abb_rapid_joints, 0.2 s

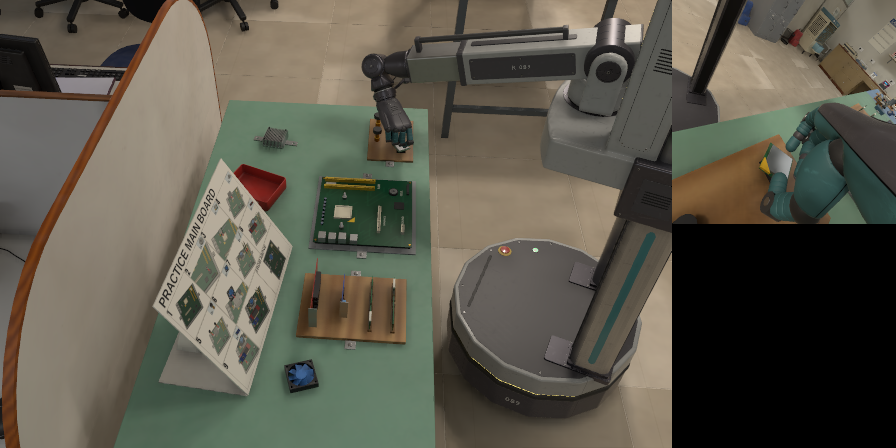R joints -7 75 118 30 -106 -134, 511 142 25, -8 6 -99, -78 62 10, 12, tips 18 26 104, 18 70 105, 7 36 87, -9 31 79, -18 32 70. Torso joints 688. Base. Camera 9 1578 1228, 31 -63 -71, -90 -44 0
MoveAbsJ [-7.0,75.0,118.4,30.4,-105.5,-134.1], vmax, fine, tool0;
g_MoveTo 12.4;
Set_thumb [17.5,25.5,103.8];
Set_index [17.6,69.7,105.0];
Set_middle [6.6,36.2,86.9];
Set_ring [-8.7,31.2,78.6];
Set_little [-17.9,32.3,70.2];
Set_torso [688.0];
Set_base [0.0,0.0,0.0];

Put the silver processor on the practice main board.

MoveAbsJ [-7.0,74.8,119.6,30.5,-105.8,-134.0], vmax, fine, tool0;
g_MoveTo 12.5;
Set_thumb [17.6,25.3,103.8];
Set_index [17.6,69.7,104.9];
Set_middle [6.6,36.2,87.0];
Set_ring [-8.9,30.9,77.0];
Set_little [-17.4,32.0,70.8];
Set_base [0.1,-0.1,0.0];
